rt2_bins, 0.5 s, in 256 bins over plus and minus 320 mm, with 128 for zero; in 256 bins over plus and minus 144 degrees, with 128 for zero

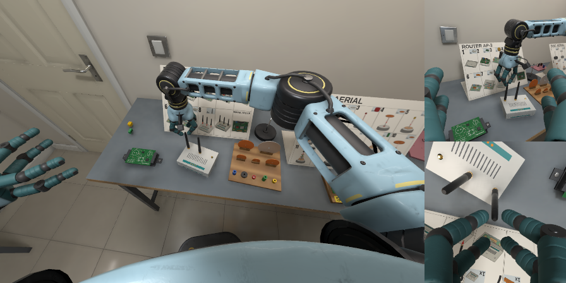R 522 41 999, 8 0 -100, -1 100 0, 13, tips 18 -15 131, 19 15 131, -19 14 131, -19 -14 131. L 339 303 1181, 71 -70 -7, -70 -71 7, 112, tips 19 66 131, 19 -66 131, -19 -66 131, -19 66 131. Base. Camera 125 -9 1456, 57 -8 -81, -14 -99 0

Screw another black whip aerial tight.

0 123 134 128 128 128 181 225 128 128 128 128 128 128 128 128 128 128 128 128 128 128 128 128 128 128 0 128 128 128 128 128 128 128 128 128 128 128 128 128 128 128
